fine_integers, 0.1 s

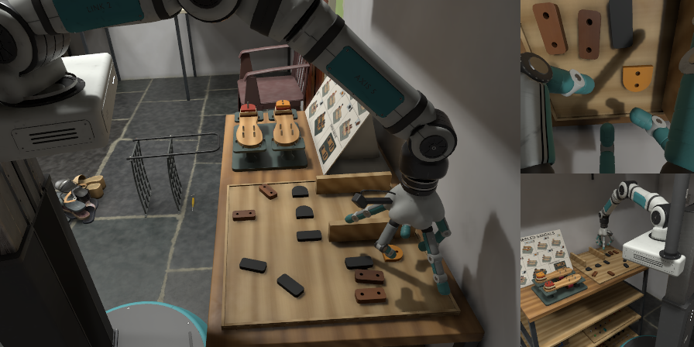R 681 -282 874, 0 0 -100, 94 34 0, 54, tips 0 -35 136, 113 -37 129, 20 28 136, -21 28 137, -113 -37 129. Base. Camera 297 -762 1442, 17 81 -56, 97 -24 -4
68134,-28228,87419,-18052,-25692,37,5373,0,-3501,13611,11314,-3682,12887,2037,2775,13577,-2065,2845,13703,-11318,-3710,12876,0,0,0

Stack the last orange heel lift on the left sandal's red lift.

68665,-25876,86894,-21748,-22643,46,4960,0,-3458,13786,11295,-3634,12907,1849,2598,13462,-1989,2677,13641,-11299,-3696,12894,12,1,1
